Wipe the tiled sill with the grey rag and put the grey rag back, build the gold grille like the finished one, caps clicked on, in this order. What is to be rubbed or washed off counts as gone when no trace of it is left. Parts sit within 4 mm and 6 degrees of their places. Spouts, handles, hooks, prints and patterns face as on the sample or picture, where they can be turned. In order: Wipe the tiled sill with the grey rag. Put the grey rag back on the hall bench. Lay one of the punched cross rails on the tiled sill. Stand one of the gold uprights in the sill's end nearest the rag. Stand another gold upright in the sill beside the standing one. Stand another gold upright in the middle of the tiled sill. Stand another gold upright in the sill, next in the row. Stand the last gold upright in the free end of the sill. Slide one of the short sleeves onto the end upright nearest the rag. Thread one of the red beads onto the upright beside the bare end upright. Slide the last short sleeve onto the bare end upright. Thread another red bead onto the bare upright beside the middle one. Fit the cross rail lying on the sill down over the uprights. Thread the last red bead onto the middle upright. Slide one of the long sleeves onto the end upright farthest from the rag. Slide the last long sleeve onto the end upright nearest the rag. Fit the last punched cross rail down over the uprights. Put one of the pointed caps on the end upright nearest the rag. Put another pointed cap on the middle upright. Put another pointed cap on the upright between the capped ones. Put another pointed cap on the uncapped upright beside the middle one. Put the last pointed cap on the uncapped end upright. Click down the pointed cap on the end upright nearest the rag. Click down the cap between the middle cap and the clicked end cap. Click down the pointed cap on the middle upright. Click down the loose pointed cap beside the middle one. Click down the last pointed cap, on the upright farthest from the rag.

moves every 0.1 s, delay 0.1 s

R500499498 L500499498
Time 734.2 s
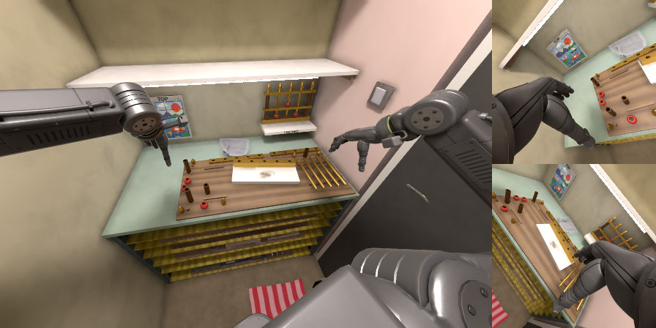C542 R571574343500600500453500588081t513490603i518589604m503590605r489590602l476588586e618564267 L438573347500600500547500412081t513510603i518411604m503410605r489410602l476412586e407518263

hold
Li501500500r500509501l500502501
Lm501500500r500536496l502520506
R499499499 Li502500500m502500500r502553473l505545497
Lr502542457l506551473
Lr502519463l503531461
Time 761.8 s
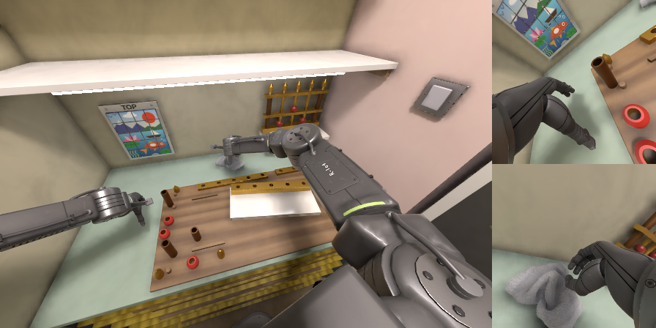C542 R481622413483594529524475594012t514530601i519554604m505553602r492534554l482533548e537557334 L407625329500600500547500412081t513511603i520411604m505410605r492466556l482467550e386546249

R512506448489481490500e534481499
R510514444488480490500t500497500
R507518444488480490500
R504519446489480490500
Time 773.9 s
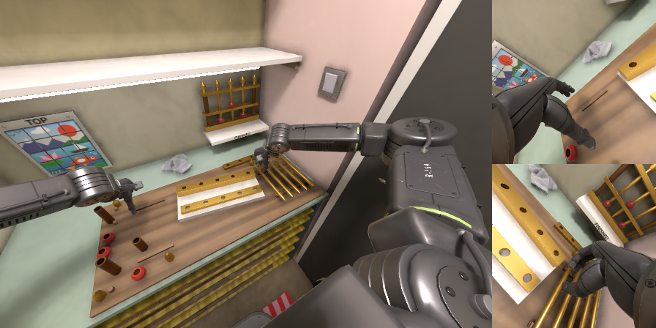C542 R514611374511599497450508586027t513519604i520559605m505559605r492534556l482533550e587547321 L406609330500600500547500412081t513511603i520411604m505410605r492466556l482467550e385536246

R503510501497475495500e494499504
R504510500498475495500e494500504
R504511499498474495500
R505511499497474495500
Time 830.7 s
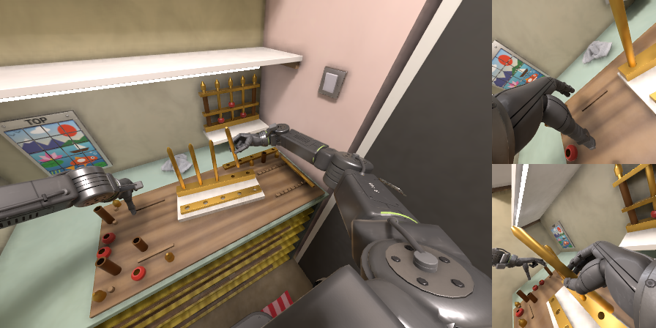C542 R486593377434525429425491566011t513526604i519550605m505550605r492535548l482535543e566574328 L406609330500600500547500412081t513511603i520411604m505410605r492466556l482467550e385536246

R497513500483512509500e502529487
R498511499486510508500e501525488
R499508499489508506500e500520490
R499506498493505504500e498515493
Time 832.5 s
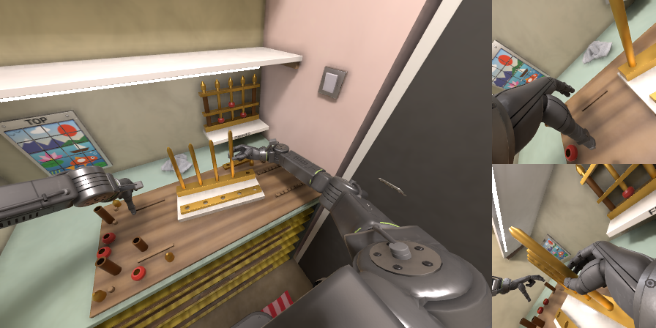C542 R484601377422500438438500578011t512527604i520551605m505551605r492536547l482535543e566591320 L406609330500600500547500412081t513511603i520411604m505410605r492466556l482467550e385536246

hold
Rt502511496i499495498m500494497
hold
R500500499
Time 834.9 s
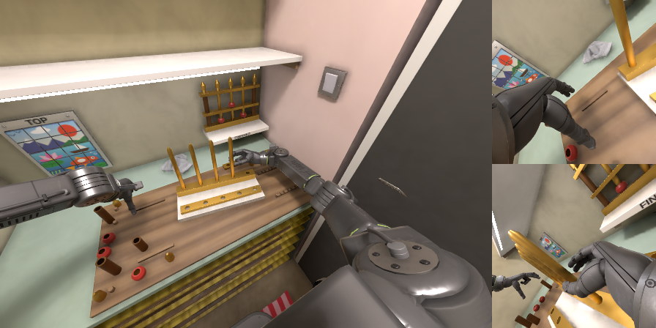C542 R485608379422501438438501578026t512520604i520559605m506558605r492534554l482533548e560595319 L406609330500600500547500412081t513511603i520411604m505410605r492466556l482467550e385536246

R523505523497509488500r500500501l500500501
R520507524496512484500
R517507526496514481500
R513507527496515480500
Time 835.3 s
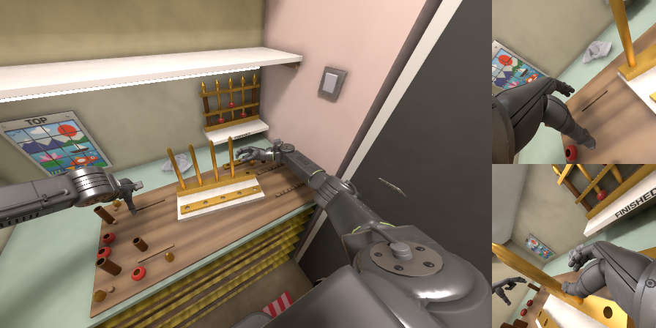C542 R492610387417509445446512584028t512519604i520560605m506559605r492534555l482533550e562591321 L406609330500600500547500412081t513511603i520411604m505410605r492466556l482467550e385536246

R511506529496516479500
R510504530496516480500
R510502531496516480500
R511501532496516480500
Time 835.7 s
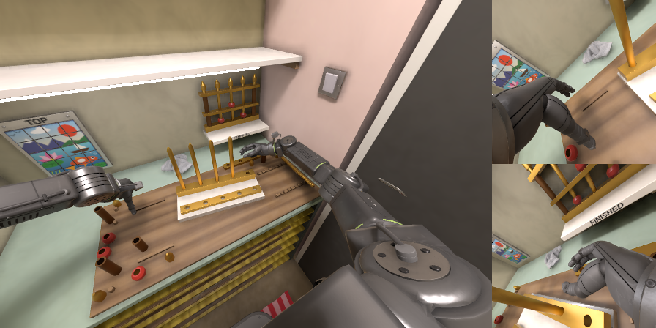C542 R496613397413526459465526590028t512519604i520560605m506559605r492534555l482533550e565586323 L406609330500600500547500412081t513511603i520411604m505410605r492466556l482467550e385536246

R512500532496516479500
R512499532496516479500
R514498531496516479500
R517498530497516479500
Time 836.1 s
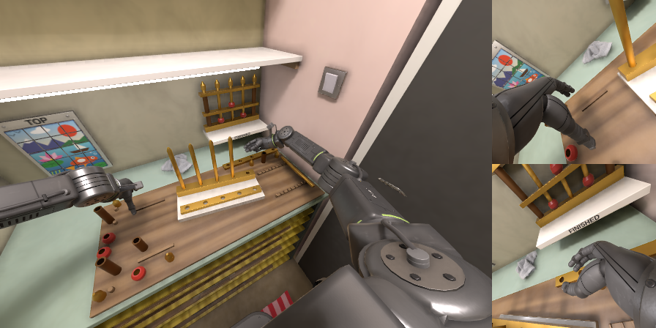C542 R499614407414542470485535592028t512519604i520560605m506559605r492534555l482533550e563579327 L406609330500600500547500412081t513511603i520411604m505410605r492466556l482467550e385536246

R522498528497516479500
R526498525497516479500
R531499519496516480500
R535500512496516480500
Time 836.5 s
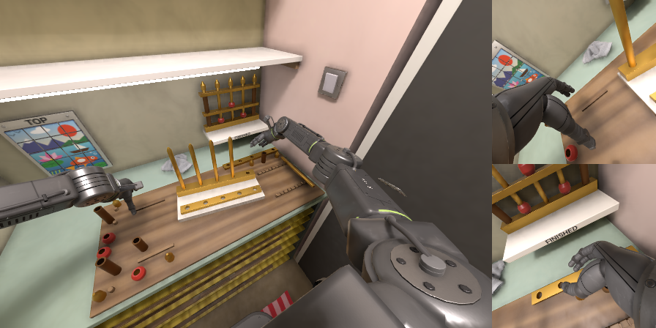C542 R507615418423562484513540591028t512519604i520560605m506559605r492534555l482533550e559571330 L406609330500600500547500412081t513511603i520411604m505410605r492466556l482467550e385536246

R538501504496516479500
R540502497497515479500e519484499
R541503490497515479500
R541504485496516480500
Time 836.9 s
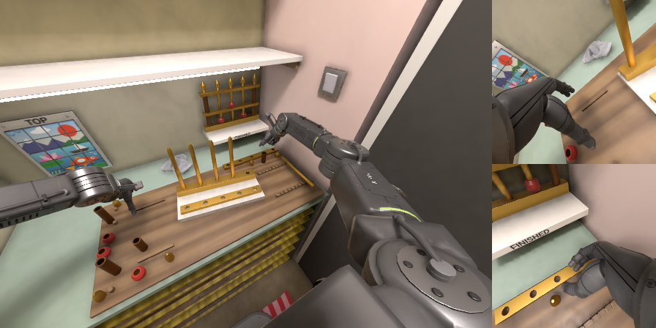C542 R517616421435575492534538586028t512519604i520560605m506559605r492534555l482533550e561566331 L406609330500600500547500412081t513511603i520411604m505410605r492466556l482467550e385536246

R541506481496516480500
R541507478496516480500
R540507475496515480500
R540508473496515479500
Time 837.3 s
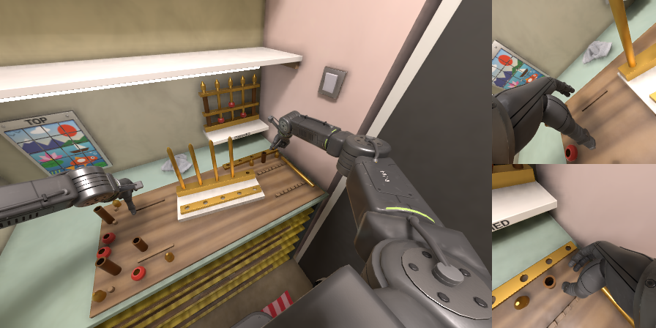C542 R533619415454589500558530575028t512519604i520560605m506559605r492534555l482533550e570562329 L406609330500600500547500412081t513511603i520411604m505410605r492466556l482467550e385536246

R540510470496515479500
R540512468496516479500
R539513467496516480500e512497495
R537515467496515481500e510496495
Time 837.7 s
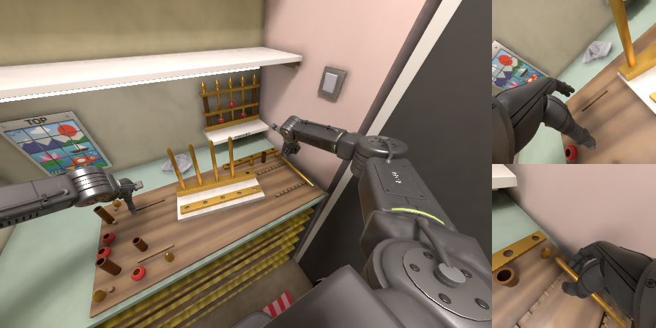C542 R547622407476597502576518563028t512519604i520560605m506559605r492534555l482533550e577561326 L406609330500600500547500412081t513511603i520411604m505410605r492466556l482467550e385536246

R532516470497513483500e506495497
R526516474497511485500e500496501
R518514481497508489500e496497503
R512511487498506492500e494498504
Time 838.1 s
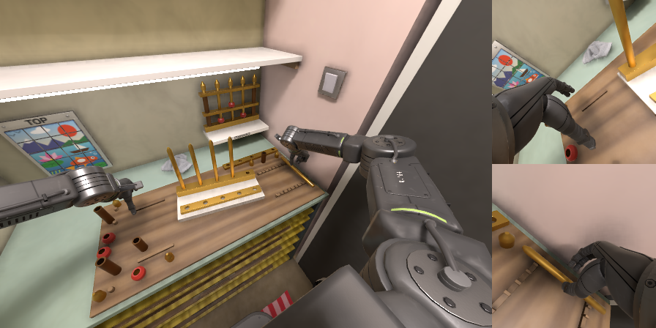C542 R557628398494600501586504551028t512519604i520560605m506559605r492534555l482533550e580559325 L406609330500600500547500412081t513511603i520411604m505410605r492466556l482467550e385536246

R506506492
hold
hold
hold
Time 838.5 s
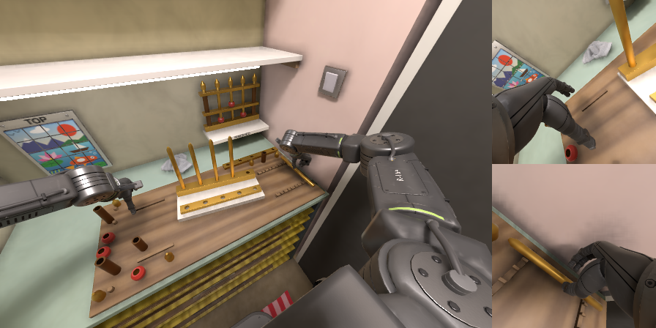C542 R560630396500600500588500547028t512519604i520560605m506559605r492534555l482533550e580558325 L406608330500600500547500412081t513511603i520411604m505410605r492466556l482467550e385536246

hold
R500503499
R500507499
R500513499e492502504
R499516499e489503506
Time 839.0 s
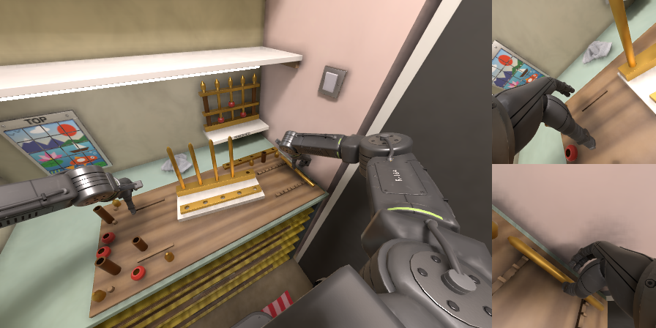C542 R560631396500600500588500548028t512519604i520560605m506559605r492534555l482533550e580558325 L406608330500600500547500412081t513511603i520411604m505410605r492466556l482467550e385536246

R499515498500500499500
R499511498
R499507498
hold
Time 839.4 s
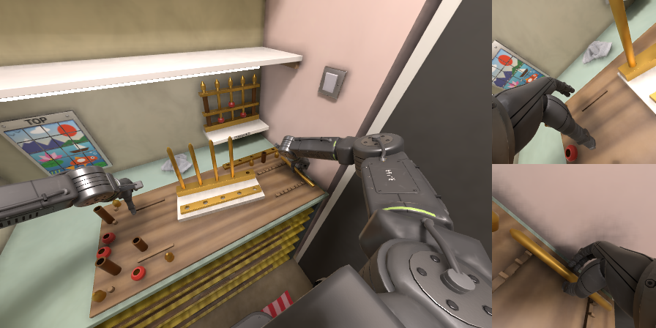C542 R560636396500600500588500548028t512519604i520560605m506559605r492534555l482533550e577560326 L406609330500600500547500412081t513511603i520411604m505410605r492466556l482467550e385536246

hold
Rt500502500i500498500m500497500
Rt500507500i500493500m500492500
Rt500507501m500494500
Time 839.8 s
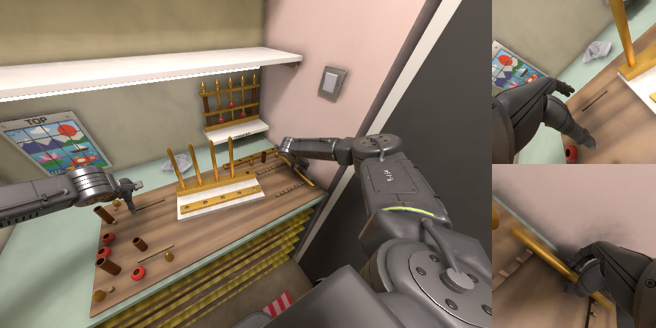C542 R560637396500600500588500548025t512520604i520559605m506558605r492534555l482533550e577560326 L406609330500600500547500412081t513511603i520411604m505410605r492466556l482467550e385536246

Rt501504500i500498500m500498499
Rt500499500i500499500m500498500
Rt500504500i500496500m500495500
Rt500504500
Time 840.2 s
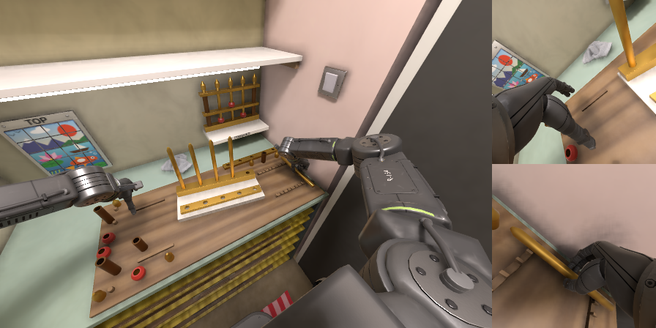C542 R560637396500600500588500548016t513525604i520554605m506553605r492534555l482533550e577560326 L406609330500600500547500412081t513511603i520411604m505410605r492466556l482467550e385536246

Rt500499500i500496500m500499500
Rt500505498i500499499m499498498
R500499499t501511497i499498499m499496498r500500498l500500498
R500498499t501515495i499496498m499494497l501500498
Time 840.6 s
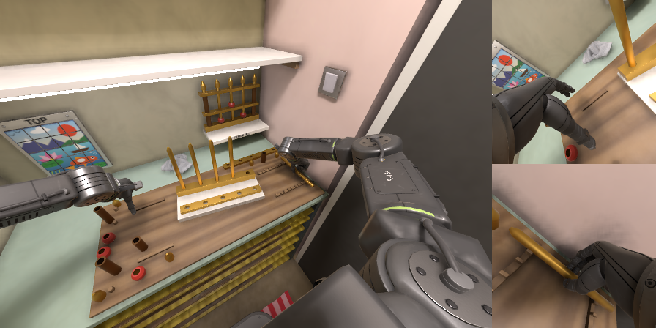C542 R560637396500600500588500548014t513525605i520551605m505551605r492534555l482533550e577560326 L406609330500600500547500412081t513511603i520411604m505410605r492466556l482467550e385536246

R500492499t501513496r500500498
R499483499501499501500i499494498m500493497r500500498l501501498e502491501
R497470502505499503500r500500498l500500498e508483498
R493459505510498506500r500500498l500500498e515478493
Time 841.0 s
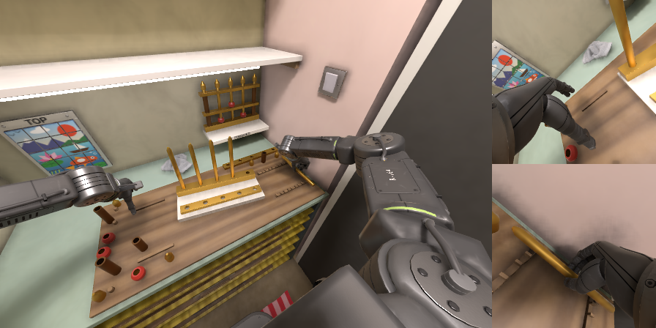C542 R560634396500600500588500548011t513527604i519551605m505551605r492534552l483534547e577559326 L406609330500600500547500412081t513511603i520411604m505410605r492466556l482467550e385536246

R488451509516498508500
R484449513520497510500r499500498l500500498
R479452518522497512500
R475456522522497513500r500500498
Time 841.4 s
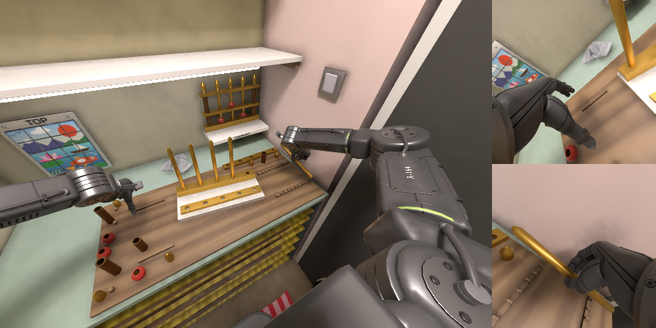C542 R555620400491598517587499550011t513527604i519551605m505551605r492534550l482533545e583553324 L406609330500600500547500412081t513511603i520411604m505410605r492466556l482467550e385536246

R470461525522497513500
R468466526522497513500
R465470527522497514500r500501499l500501499
R464473527522497514500
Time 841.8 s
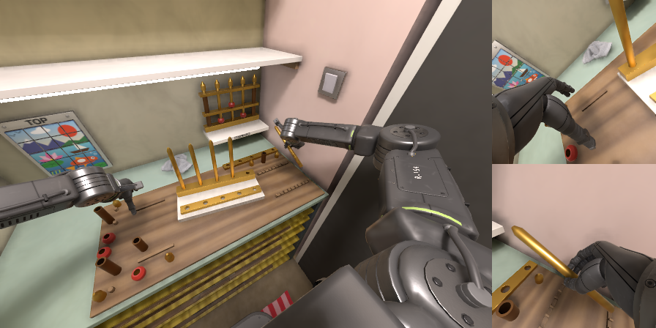C542 R547609408478590536585499552011t513527604i519551605m505551605r492534549l482533544e585551323 L406609330500600500547500412081t513511603i520411604m505410605r492466556l482467550e385536246

R461476527522497514500
R459477526522497515500
R456479525522498515500r499501499l500501499
R453480523522498515500
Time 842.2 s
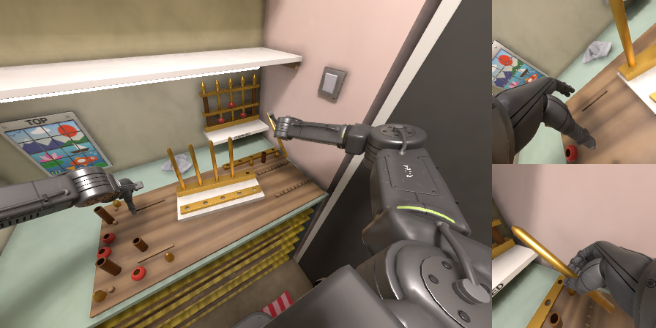C542 R533600419462572557583500555011t513527604i519551605m505551605r492535548l482534543e581553325 L406609330500600500547500412081t513511603i520411604m505410605r492466556l482467550e385536246

R449482519522497515500
R446482514522497515500e471521511
R443483501522497515500e475530507
R443485486522497515500e480536503
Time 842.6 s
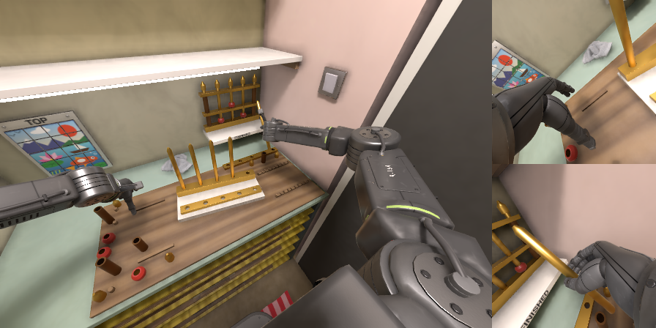C542 R517593425450550571582500558011t513527604i519551605m505550605r491536547l482535542e573556329 L406609330500600500547500412081t513511603i520411604m505410605r492466556l482467550e385536246

R450489466521497515500e491548495
R460492448520497515500e501560485
R474497435518498514500e509568475
R488500429517499512500e514569466
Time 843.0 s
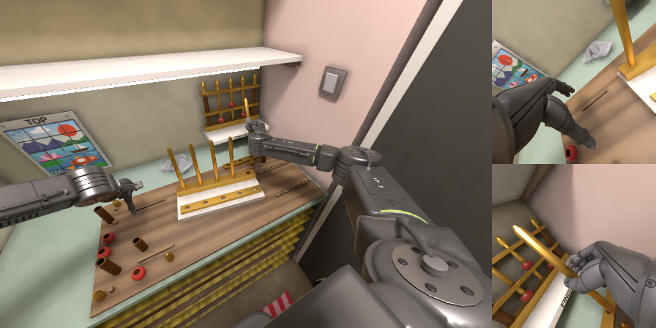C542 R502590417442528576580500560011t513527604i519551605m505550605r491536547l482535542e569569328 L406609330500600500547500412081t513511603i520411604m505410605r492466556l482467550e385536246

R499505428515499510500e516565460
R505510430512500509500e515560456
R507517440510500507500e512553456
R507521451507500505500e507547458
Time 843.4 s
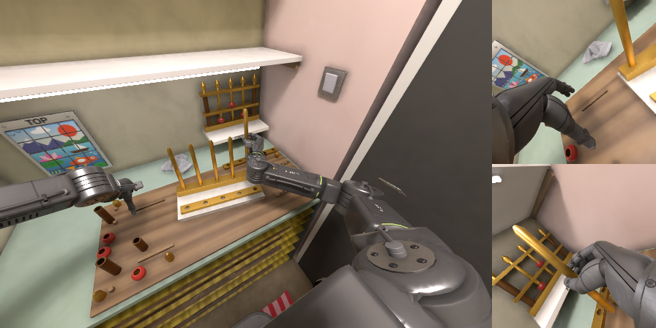C542 R499591393438507578578500562011t513527604i519551605m505550605r491536547l482535542e574590317 L406609330500600500547500412081t513511603i520411604m505410605r492466556l482467550e385536246

R506521466505500503500e503536465
R505517478e500526474
R503510488
hold
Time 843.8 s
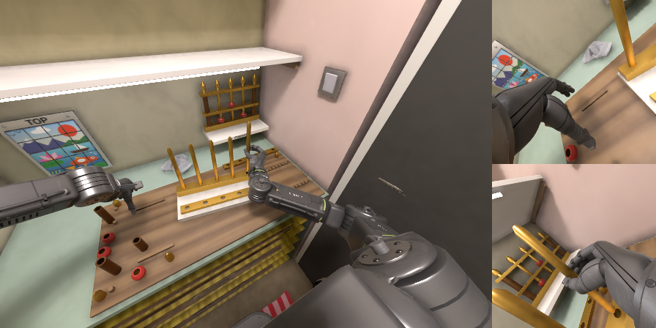C542 R501597383438501578578500562011t513527604i519551605m505550605r491536547l482535542e577602305 L406609330500600500547500412081t513511603i520411604m505410605r492466556l482467550e385536246

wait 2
R500500498
hold
R500500499
R501502501
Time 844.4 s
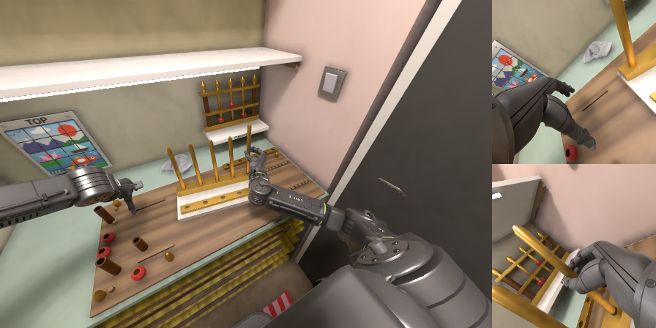C542 R501598382438501578578500562011t513527604i519551605m505550605r491536547l482535542e577604303 L406609330500600500547500412081t513511603i520411604m505410605r492466556l482467550e385536246

R501505502e496505497
R501506502e495507495
R500507501e494508494
R500506500e495507494
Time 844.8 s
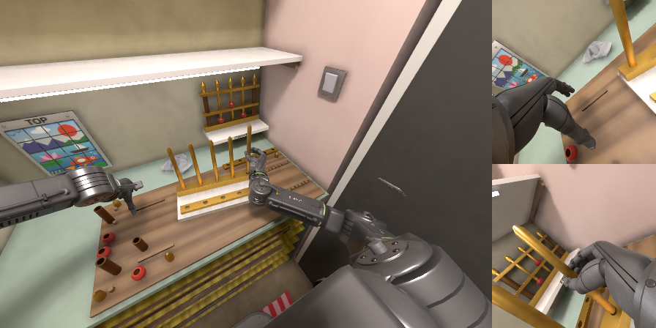C542 R501599382438501578578500562011t513527604i519551605m505550605r491536547l482535542e576605302 L406609330500600500547500412081t513511603i520411604m505410605r492466556l482467550e385536246

R500506499e496507495
hold
hold
Rt500512497i500495499r500501500
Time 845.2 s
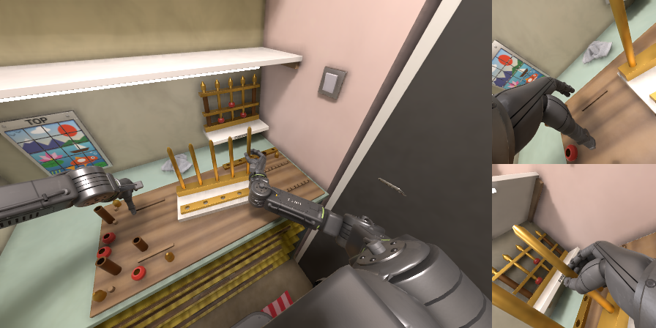C542 R501601383438501578578500562011t513527604i519551605m505550605r491536547l482535542e575607301 L406609330500600500547500412081t513511603i520411604m505410605r492466556l482467550e385536246

hold
hold
hold
R500503499501500500500 L500498498500501499500t500497501i500505501m500503500
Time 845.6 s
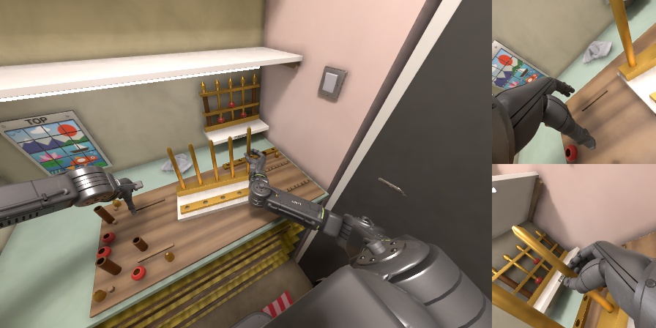C542 R501601383438501578578500562011t512527604i520551605m505550605r491536547l482535542e575607301 L406609330500600500547500412081t513511603i520411604m505410605r492466556l482467550e385536246

R500507498501500499500e495507494 L499497496501503497500t500492501i500511501m500508500
R500512498e492511489 L497496491502506494500t500488501i500514501m500512500
R499515497501500499500e490515485 L494498484503509491500t500488500i500512500m500512500
R499514497501500499500e490513486 L493502477503513488500t500489500i500511500m500512500
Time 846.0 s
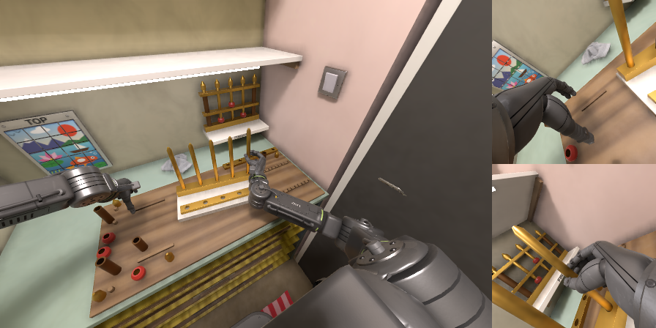C542 R501603383438501578578499562011t512527604i520551605m505550605r491536547l482535542e574609299 L406608329503600500545499410070t513503605i520422606m505418605r492466556l482467550e384536244

R499511497t500509497i499496499m500495499e492511489 L493507472503515485500t500488500i500510500m500512500
R500507498t500503499i500499499m500498499 L496510470503516484500t500493500i500504500m500510500
Rt500499500i500501500m500500499 L499513469504516483500t500495500i500504500m500505500
Rt500499500m500501499 L503514469504516483500t500496500m500503500
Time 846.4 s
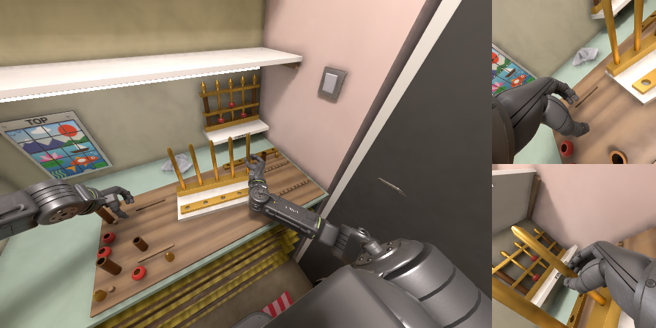C542 R500608382438500578578498562012t512527604i520551605m505551605r491536547l482535542e572613295 L404610322517598502530497405043t513489605i520434606m505433605r492466556l482467550e379539232

Rt500498500i500502500m500502500 L506516469504516483500i500503500m500502500
Rt500498500i500503500m500503500 L509517471504515484500t501479496i499511498m500511497r500500498l500500498
Rt500495500i500506500m500506500r500499501l500500501 L510518473504514485500t500496499i500502499m500503499r500500499l500501500
R502499496r500500503l501498502 L510516478504512486500t500504500i500497500m500497500
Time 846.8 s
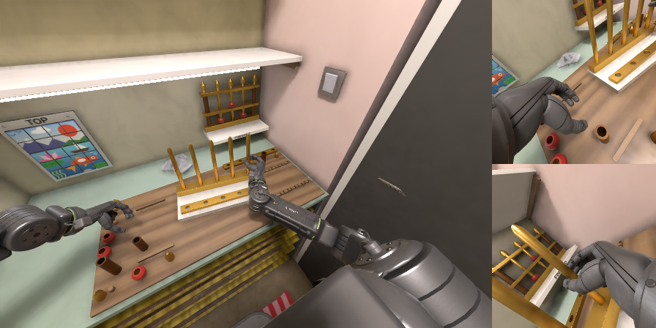C542 R500608382438500578578498562016t512524605i520553605m505553605r491536547l482535542e572613295 L406615312535594501512496401030t513481604i520439605m505439605r492466555l482467550e375545222

R505498493r500499504l500499503e501504491 L510515483503510488500m500494502r500500501l500500501
R510497488l501499505e504507484 L508511488502508491500
R513497484r500498504l500499504e505509478 L506508493
R512498485r500499504l500500503e504509479 L504505496501503497500
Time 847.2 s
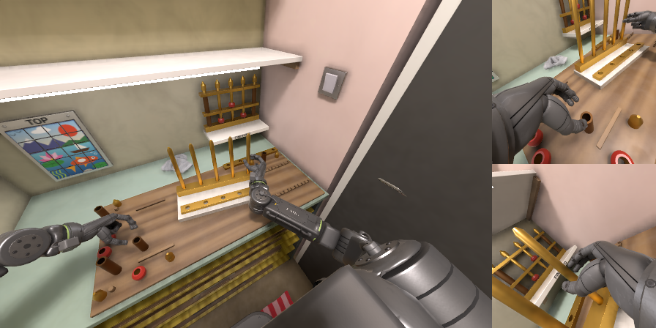C542 R502608381438501578578498562025t512520605i520558605m505558605r491535551l482534546e573614293 L410620306548588499500499400035t513484604i520437605m505436605r492466555l482467550e374553216

R510498488r500499503e502508483
Rl500500501e500505489
Rr500500501
hold
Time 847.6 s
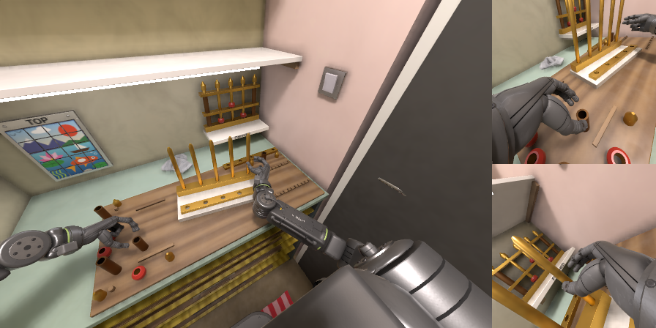C542 R504607377438501578578498562026t512520605i520558605m505558605r491534555l482534549e574616287 L411621306550586499498500400036t513485604i520437605m505436606r492466556l482467550e374555216

Rl501500501
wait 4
R502500500
L501499500
hold
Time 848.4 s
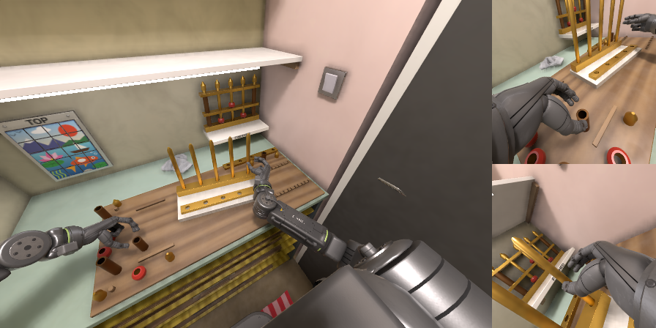C542 R505607377438500578578498562026t512520605i520558605m505558605r491534555l482533550e574617286 L411621306550586499497500400036t513485604i520437605m505436606r492466556l482467550e374555216

hold
hold
L502505499
L504511499
L505519499
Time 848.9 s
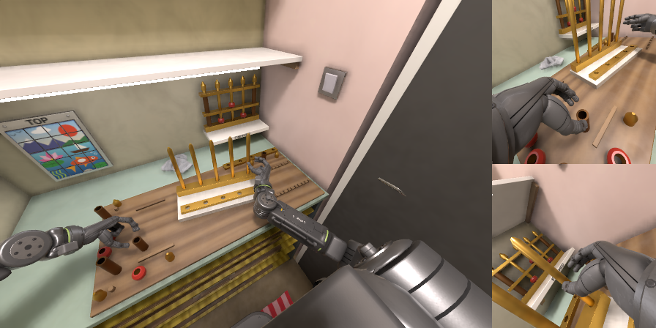C542 R505607377438501578578498562026t512520605i520558605m505558605r491534555l482533550e574616286 L411622306550586499497500400036t513485604i520437605m505436606r492466556l482467550e374555216

L506524499
L505522499
L504518499
L503511499
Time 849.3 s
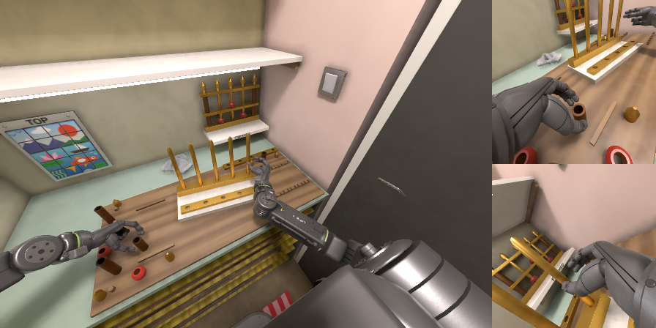C542 R505607377438501578578498562026t512520605i520558605m505558605r491534555l482533550e574616286 L412628306550586499497500400036t513485604i520437605m505436606r492466556l482467550e374558218

hold
hold
Lt500497500i500502500m500503499
Lt500492500i500508500m500509499
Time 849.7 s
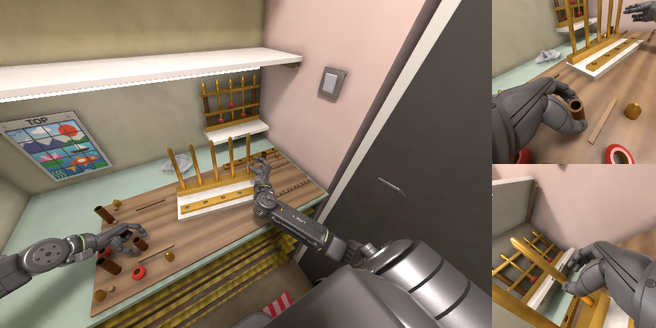C542 R505607377438500578578498562026t512520605i520558605m505558605r491534555l482533550e574616286 L413631306550586499497500400036t513485604i520437605m505436606r492466556l482467550e375560219

Lt500499500i500502500m500502500
Lt500494499i500502499m500502499r500500499l500500499
Lt500498500i500504500m500503500r499500500l501500500
Lt500497500i500504500r500500501l501500500
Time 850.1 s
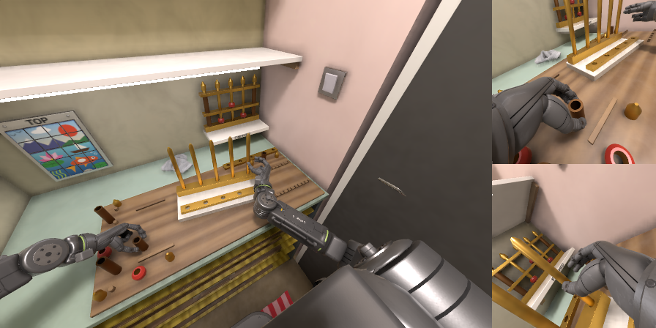C542 R505607377438500578578498562026t512520605i520558605m505558605r491534555l482533550e574616286 L413631306550586499497500400027t513480604i520441605m505441605r492466555l482467550e375560219

Lt500498501m500504501r500500501
Lt500501500i500499500m500499500
Lt500495499i500502500m500501499r500500499l500500499
Lt500490497i500505499m500504498r500500497l500500498
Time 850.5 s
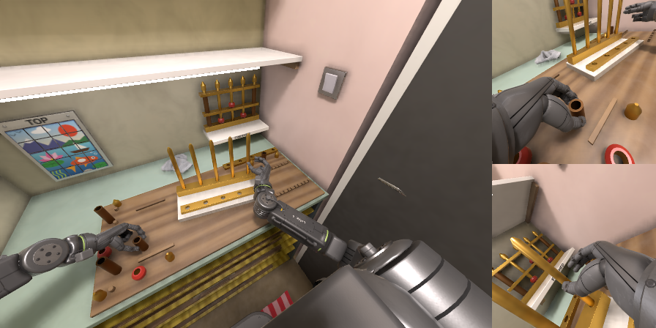C542 R505607377438500578578498562026t512520605i520558605m505558605r491534555l482533550e574616286 L413631306550586499497500400022t513479605i520444605m505444605r492466556l483467550e375560219

L501498499t501488497i499506498m500506498
L501493499i499506498r500500497l500500498
L501485501t501489497i499506498m500507498l501500498e499490500
L502472506r500500498e499482503
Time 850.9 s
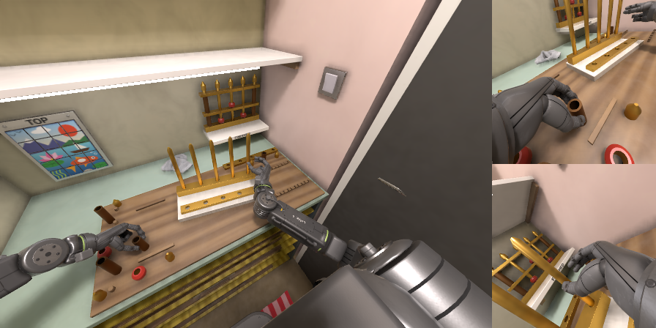C542 R505607377438500578578498562026t512520605i520558605m505558605r491534555l482533550e574616286 L413631306550586499497500400019t513476604i520445605m505445605r492466553l482467548e375560218

L505459514r500500498l500500498
L509449524500501500500r500500498l500500498
L512444533
L514441539r500500498l500499498
